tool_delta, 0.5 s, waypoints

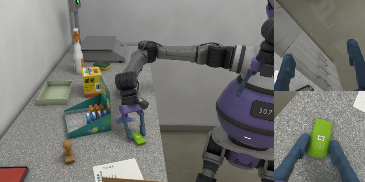R 11 586 746, 20 89 -40, -90 0 -45, 39. L 399 367 673, 0 100 0, 92 0 -40, 100. Camera 607, 1 47 88, 100 -2 0

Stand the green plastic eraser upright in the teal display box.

R518518470490468470495 L500500500
